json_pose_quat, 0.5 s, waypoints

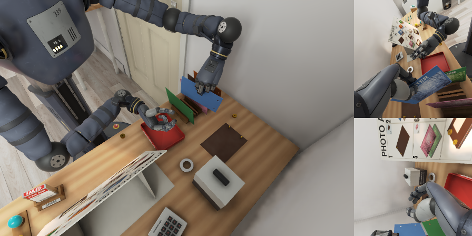R 483 17 184, 88 36 32, 48 -66 -58, 18, tips 15 31 124, 23 64 126, 6 63 125, -10 40 66, -21 39 60. L 546 153 229, -2 10 -99, 15 98 10, 0, tips 15 -40 124, 24 -51 126, 6 -52 125, -10 -40 58, -21 -41 52. Base. Camera 640 -339 743, -20 53 -82, 92 40 3
{"right": {"position": [0.483, 0.017, 0.184], "rotation": [0.406, -0.579, 0.081, -0.702], "gripper": 0.018, "thumb": [0.015, 0.031, 0.124], "index": [0.023, 0.064, 0.126], "middle": [0.006, 0.063, 0.125], "ring": [-0.010, 0.040, 0.066], "little": [-0.021, 0.039, 0.060]}, "left": {"position": [0.546, 0.153, 0.229], "rotation": [0.012, -0.077, -0.996, -0.050], "gripper": 0.000, "thumb": [0.015, -0.040, 0.124], "index": [0.024, -0.051, 0.126], "middle": [0.006, -0.052, 0.125], "ring": [-0.010, -0.040, 0.058], "little": [-0.021, -0.041, 0.052]}, "base": [0.000, 0.000, 0.000]}

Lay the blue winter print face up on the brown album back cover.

{"right": {"thumb": [0.015, 0.030, 0.124], "index": [0.024, 0.064, 0.125], "ring": [-0.010, 0.040, 0.065]}, "left": {"position": [0.612, 0.119, 0.265], "rotation": [0.078, 0.093, -0.988, -0.099], "thumb": [0.017, -0.056, 0.118], "index": [0.021, -0.042, 0.122], "middle": [0.005, -0.044, 0.121], "ring": [-0.010, -0.043, 0.056], "little": [-0.021, -0.041, 0.051]}}
